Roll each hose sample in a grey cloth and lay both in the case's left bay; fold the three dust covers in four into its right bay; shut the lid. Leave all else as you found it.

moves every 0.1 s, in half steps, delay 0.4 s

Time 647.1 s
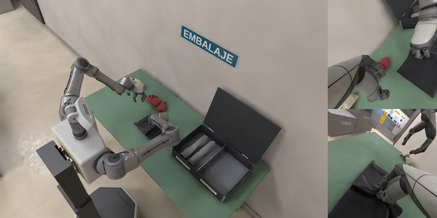C548 R487887549500600501439499579000t517540635i529552635m507559636r489552632e519790456 L459860593492600498405492469041t514478634i525420636m506420635r489420631e364760576

Rt504530487
Rt504530487
R499490496t504530487 L498496494
R498466497t504530487 L493494493500502497500
R498442497t504530487 L490492493501504494500
R499434496t504530487 L487490489501504494500
R499434496t504530487e507458495 L489490488501504494500
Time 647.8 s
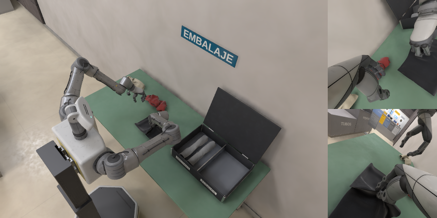C548 R487885549499600501439499579000t517540635i529552635m507559636r489552632e519788456 L459860593492600498405492469041t514478634i525420636m506420635r489420631e364760576

R499434496t504530487 L489492491502504496500
R498434497t504530487 L489492491502504496500
R500436497t504530487 L489490491501504494500
R500434497t504530487 L490490490501504494500
R498434497t504530487 L489490488501504494500
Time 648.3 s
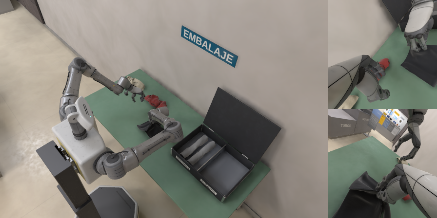C548 R487870549500600501439499579000t517540635i529552635m507559636r489551632e522776454 L456858592496600499404496472041t514478634i525420636m506420635r489420631e358761575

R499438496498504501500t504530487e500462493 L487492489501504494500
R506456488497514500500t504530487 L489492491501504494500
R511468485499522498500t504530487 L489490491501504494500
R512472482500526500500t504530487 L489490491501504494500
R513472481500526500500t504530487 L490490490501504494500
